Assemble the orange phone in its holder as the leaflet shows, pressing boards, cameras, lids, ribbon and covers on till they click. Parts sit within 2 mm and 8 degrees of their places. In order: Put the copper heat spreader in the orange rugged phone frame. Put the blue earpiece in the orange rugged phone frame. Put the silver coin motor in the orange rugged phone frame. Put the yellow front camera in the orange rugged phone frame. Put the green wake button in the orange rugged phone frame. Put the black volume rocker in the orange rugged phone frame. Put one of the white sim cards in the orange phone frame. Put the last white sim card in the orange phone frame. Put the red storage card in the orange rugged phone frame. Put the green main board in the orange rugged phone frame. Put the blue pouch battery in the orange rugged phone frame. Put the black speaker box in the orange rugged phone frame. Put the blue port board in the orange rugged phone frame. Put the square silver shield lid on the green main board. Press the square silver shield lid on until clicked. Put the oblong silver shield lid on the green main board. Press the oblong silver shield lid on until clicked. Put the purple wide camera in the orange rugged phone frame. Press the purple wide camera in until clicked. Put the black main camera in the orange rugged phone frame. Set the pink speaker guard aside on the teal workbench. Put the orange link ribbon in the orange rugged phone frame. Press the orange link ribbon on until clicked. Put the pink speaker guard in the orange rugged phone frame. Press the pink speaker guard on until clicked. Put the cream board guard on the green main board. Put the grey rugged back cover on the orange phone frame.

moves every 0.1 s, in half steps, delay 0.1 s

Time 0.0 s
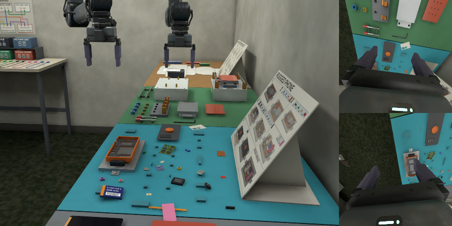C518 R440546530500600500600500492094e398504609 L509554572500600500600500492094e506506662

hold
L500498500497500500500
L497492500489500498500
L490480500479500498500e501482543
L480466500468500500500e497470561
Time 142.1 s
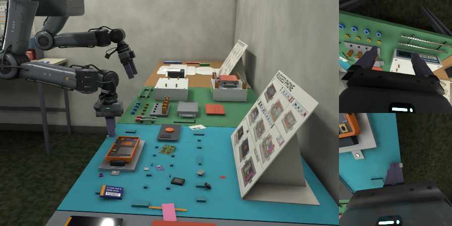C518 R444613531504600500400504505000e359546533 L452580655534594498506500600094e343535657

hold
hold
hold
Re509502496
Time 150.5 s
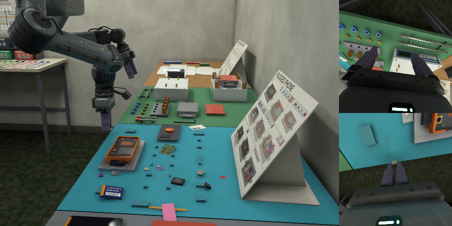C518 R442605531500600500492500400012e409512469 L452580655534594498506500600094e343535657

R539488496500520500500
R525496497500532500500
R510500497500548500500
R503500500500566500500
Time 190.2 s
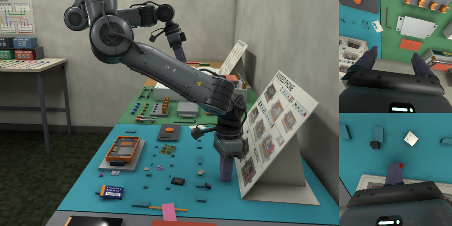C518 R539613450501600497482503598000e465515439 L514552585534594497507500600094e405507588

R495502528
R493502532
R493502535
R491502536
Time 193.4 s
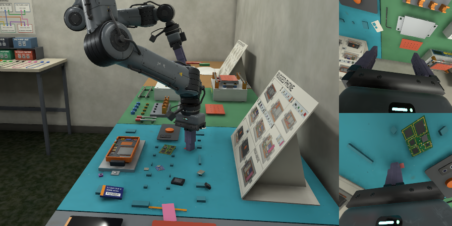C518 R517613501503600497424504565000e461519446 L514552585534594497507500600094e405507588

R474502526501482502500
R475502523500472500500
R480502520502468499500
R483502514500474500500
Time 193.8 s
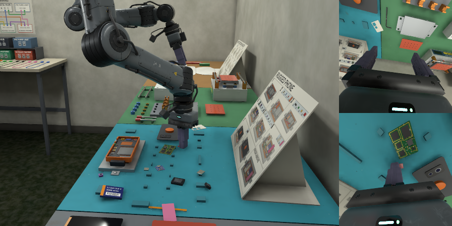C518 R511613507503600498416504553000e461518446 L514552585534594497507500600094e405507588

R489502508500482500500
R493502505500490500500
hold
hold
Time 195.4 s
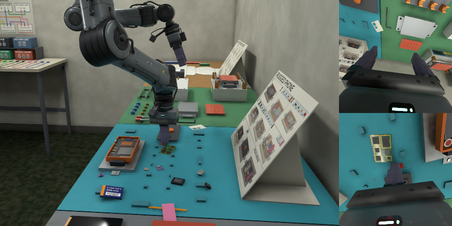C518 R494613512504600499404504528000e457518442 L514552585534594497507500600094e405507588

R464502511500542500500
R466502514500534500500
R467502516501524502500
R467502519501514502500
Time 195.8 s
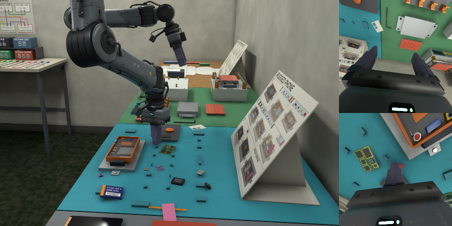C518 R486613514503600498416504554000e451519443 L514552585534594497507500600094e405507588

R468502520500508500500
R466502524
R467502523
R472502523
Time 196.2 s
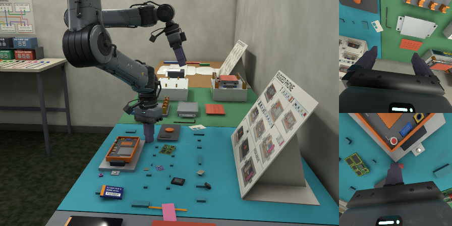C518 R479613519503600498419504558000e450519444 L514552585534594497507500600094e405507588

R470502524
R467502523
R466502522
R469502522500496500500
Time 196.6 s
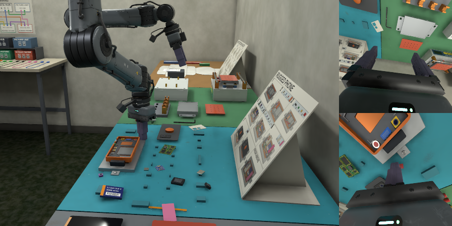C518 R473613523503600498419504558000e449520446 L514552585534594497507500600094e405507588

R469502522500490500500
R467502523503484500500
R467502523501474502500
R468502520501466502500e524500513
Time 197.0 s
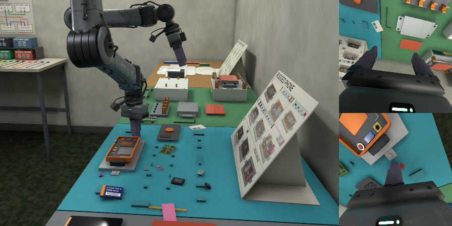C518 R467613527504600499414504550000e451520448 L514552585534594497507500600094e405507588

R465502520500460500500e527500510
R466502517500460500500e521500509
R463502514501464502500
R467502509501470502500
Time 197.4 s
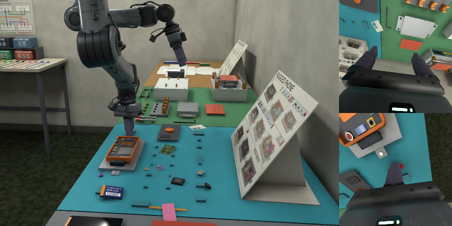C518 R460613531504600499404504527000e455520450 L514552585534594497507500600094e405507588

R467502506500480500500
R462502505500488500500
R466502504501494502500
R470502502500496503500
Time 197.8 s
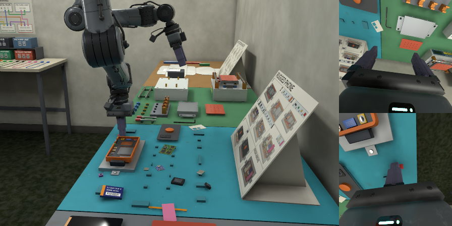C518 R452613533504600500401504509000e457520451 L514552585534594497507500600094e405507588

R477502502
R482502503500500500500
R484502502
R487502502
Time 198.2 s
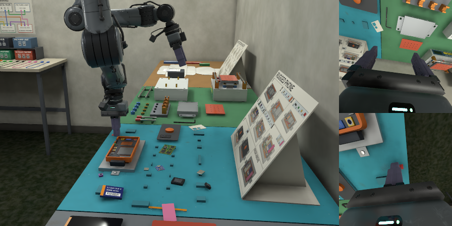C518 R448613533504600500400504508000e457520452 L514552585534594497507500600094e405507588

R498500501
R504500499
R509498499
R506494498
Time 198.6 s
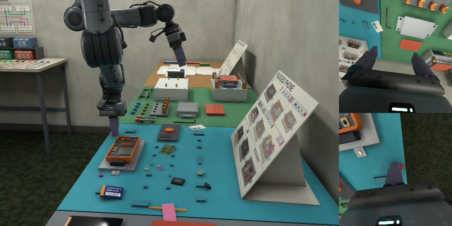C518 R447613533504600500400504508000e457520452 L514552585534594497507500600094e405507588

hold
hold
R501500502
hold
hold
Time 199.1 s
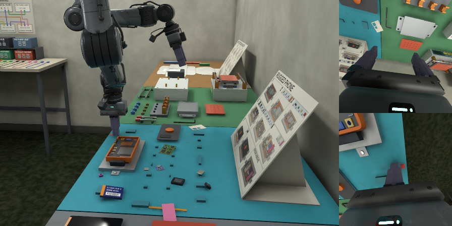C518 R448613533504600500400504508000e457520452 L514552585534594497507500600094e405507588

hold
R500502500500496500500
R499504498500494500500
R499504498500494500500
R497502500
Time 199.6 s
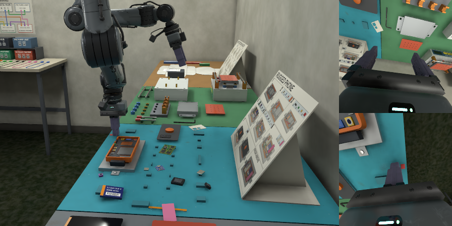C518 R448613533504600500400504505000e457520452 L514552585534594497507500600094e405507588

R496502501
R493500500
R490500500
R488500501
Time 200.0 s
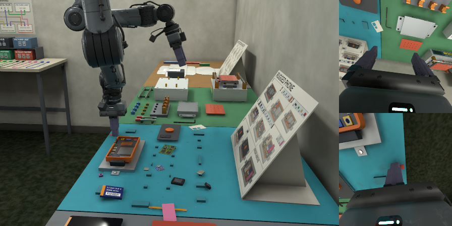C518 R447613533504600500400504504000e457520452 L514552585534594497507500600094e405507588

R491500501
R496500501
hold
hold
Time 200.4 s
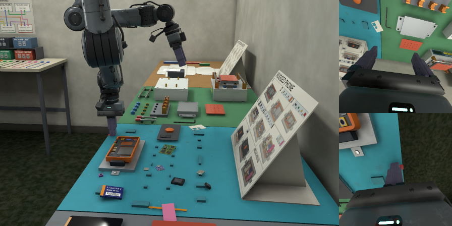C518 R445613533504600500400504504000e457520452 L514552585534594497507500600094e405507588

R503500500
R504498499
R504498499
hold
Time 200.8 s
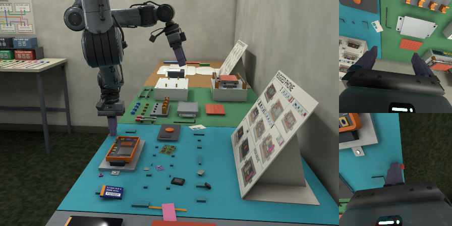C518 R446613533504600500400504504000e457520452 L514552585534594497507500600094e405507588

hold
R500498500
hold
R500500500
R500500500
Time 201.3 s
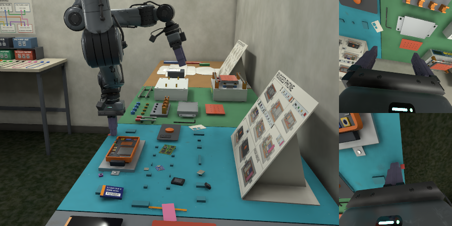C518 R446613533504600500400504504000e457520452 L514552585534594497507500600094e405507588

R500490500
R500480500
R500470500
R500464500
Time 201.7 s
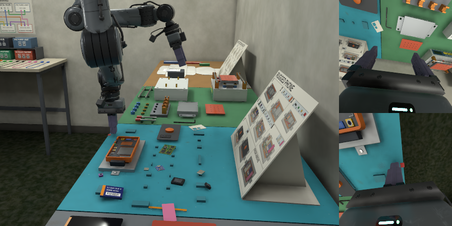C518 R446609533504600500400504504000e456520450 L514552585534594497507500600094e405507588

R500466500
R500474500500498500500
R497482500500490500500
R496488501498480501500
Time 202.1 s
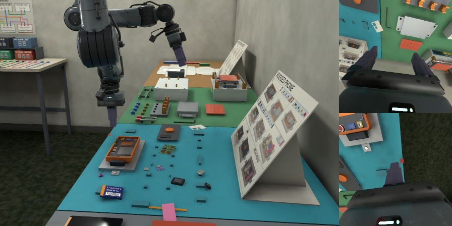C518 R445603533503600500400503501000e455520448 L514552585534594497507500600094e405507588

R491496501498460501500
R488500504498440501500
R487502502498428501500
R483502504497420502500
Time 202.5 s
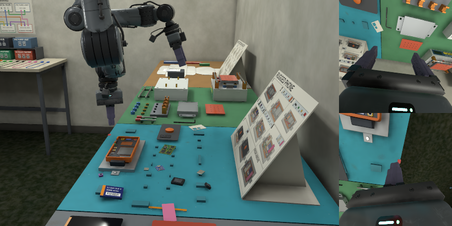C518 R443602533503600500408503460000e459520450 L514552585534594497507500600094e405507588

R482502503497416502500
R483502504500416503500
R484502502500418503500e536496533
R484502502498420504500
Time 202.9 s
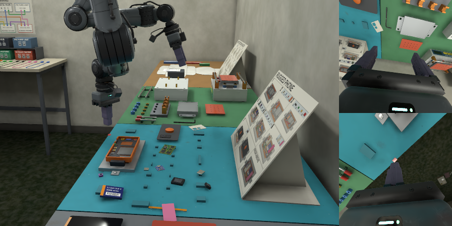C518 R439603534501600500450501413000e466519457 L514552585534594497507500600094e405507588

R485502503498432501500
R487502502498446501500
R493500500500466503500
R497500502501484502500
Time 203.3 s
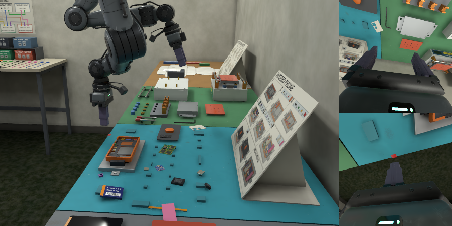C518 R437603534500600500490500401000e470518462 L514552585534594498507500600094e405507588

R500500500500494500500
hold
hold
hold
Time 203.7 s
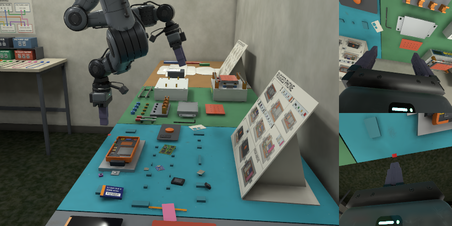C518 R437603534500600500493500400000e471518463 L514552585534594497507500600094e405507588

R500508500500500500522
R500516500
R500526500
R498534501
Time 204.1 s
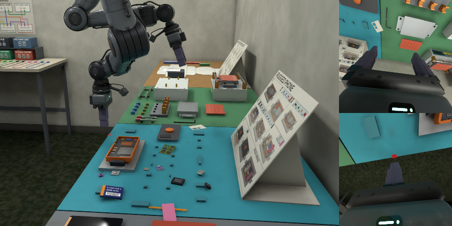C518 R437606534500600500493500400000e472518464 L514552585534594497507500600094e405507588

R497534500
R499530498
R499522498
R500512500
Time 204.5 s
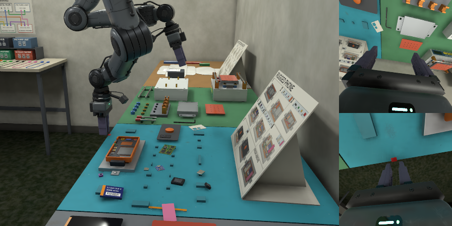C518 R436613534500600500493500400022e473518467 L514552585534594497507500600094e405507588

R500506500
R500504500
R503502500
hold
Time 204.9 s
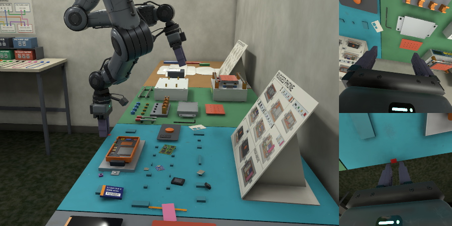C518 R436614534500600500493500400022e473517468 L514552585534594497507500600094e405507588

R503500500
hold
hold
R500500500500500500497
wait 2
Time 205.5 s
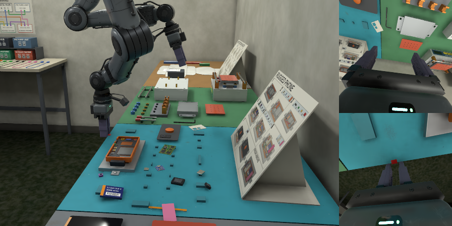C518 R437614534500600500493500400022e474517468 L514552585534594497507500600094e405507588

hold
R500500500500500500497
hold
R500500500500500500497
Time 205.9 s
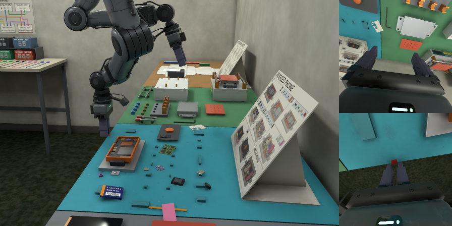C518 R437614534500600500493500400015e474517468 L514552585534594497507500600094e405507588

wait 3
R500496500
R500488500
R500476500
R499464498
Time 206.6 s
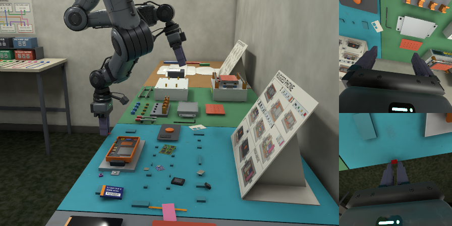C518 R437611534500600500493500400015e473517466 L514552585534594497507500600094e405507588

R499458498
R500460500500502500500
R503468498500506500500
R503484493500510500500
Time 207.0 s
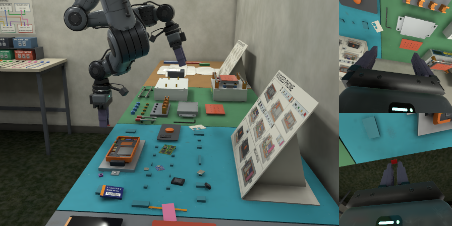C518 R437603534500600500491500400015e471518462 L514552585534594497507500600094e405507588

R503494488500516500500
R506498484499526498500
R508500477500538500500
R512502472500550500500
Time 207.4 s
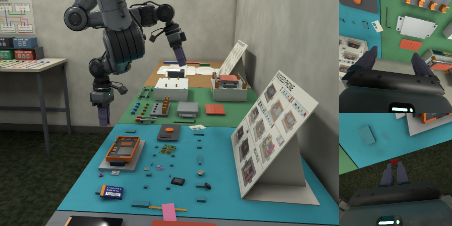C518 R438602531500600500475500403015e469518458 L514552585534594497507500600094e405507588

R513502463500560500500
R513500459500568500500
R517500456500574500500
R521500453500580500500
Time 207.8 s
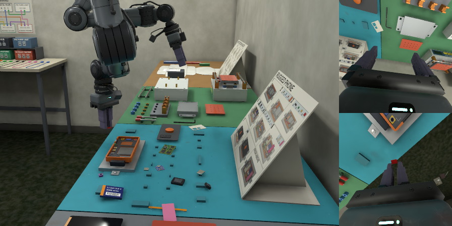C518 R442602522500600500428500431015e464517443 L514552585534594497507500600094e405507588

R518500450500582500500e479482439
R517500451500580500500
R518500453500580500500
R517500451500580500500
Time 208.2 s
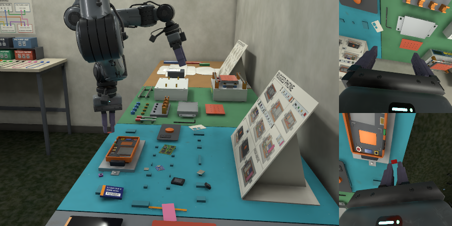C518 R446602511499600500401499486015e458513429 L514552585534594497507500600094e405506588

R518500450500582500500
R519500452499582498500
R518500453500580497500
R518500453502580499500
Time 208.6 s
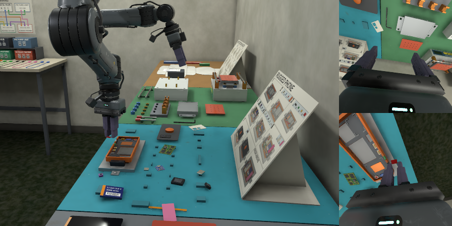C518 R450602500500600500412500547015e448508419 L514552585534594497507500600094e405506588

R519500452500580500500
R518500453500580500500e450478474
R519500454500576500500
R517500456499572498500
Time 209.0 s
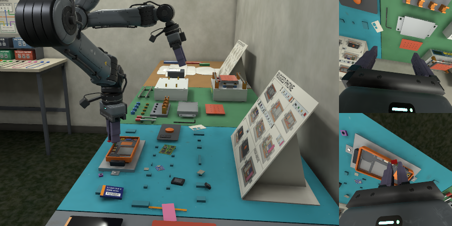C518 R454602490500600501455499589015e435503413 L514552585534594497507500600094e405507588

R514500461499564498500
R512500469500554500500
R511502475500544500500
R508502480500532500500
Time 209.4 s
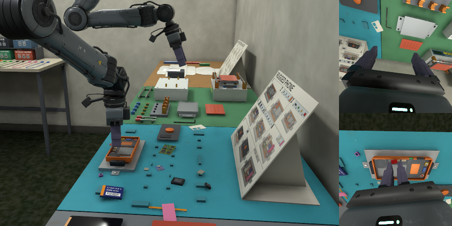C518 R457602483500600500492500600015e428500411 L514552585534594497507500600094e405507588

R505504487500522500500
R504506492499512498500
R500508497500506500500
R502506499500502500500
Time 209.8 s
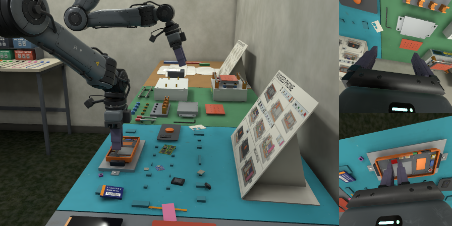C518 R458603480500600500507500600015e424500412 L514552585534594497507500600094e405507588

R500504500
hold
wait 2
R500500500500502500500
R500500500500504500500
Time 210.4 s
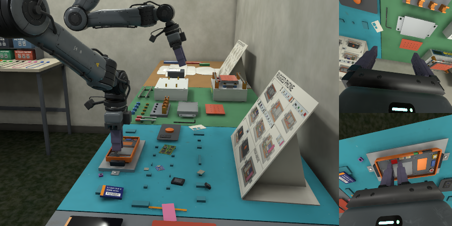C518 R458604480500600500508500600015e424500412 L514552585534594497507500600094e405507588

R500500500500506500500
R502502499
R502504499500502500500
R500504500
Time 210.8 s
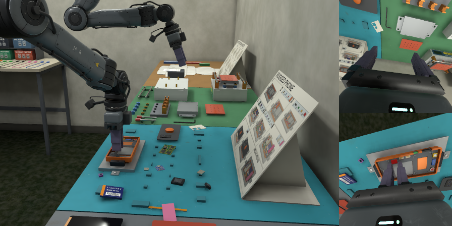C518 R458604480500600500511500599015e424500412 L514552585534594497507500600094e405507588

R498506501
R500506500
R500506500
R500506500
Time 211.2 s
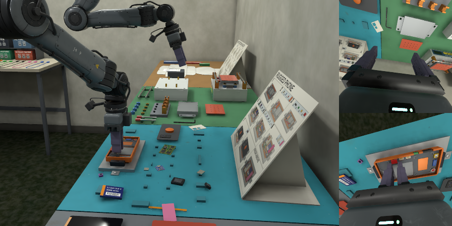C518 R458605480500600500511500599015e424500413 L514552585534594497507500600094e405507588

R500506500
hold
hold
hold
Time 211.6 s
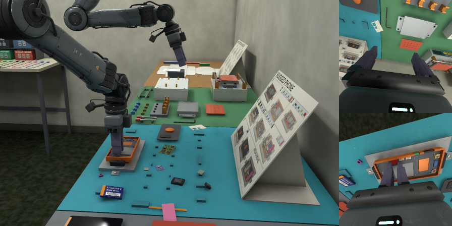C518 R458606480500600500511500599015e424501413 L514552585534594497507500600094e405507588

R500500497
hold
hold
hold
R500500500500500500503
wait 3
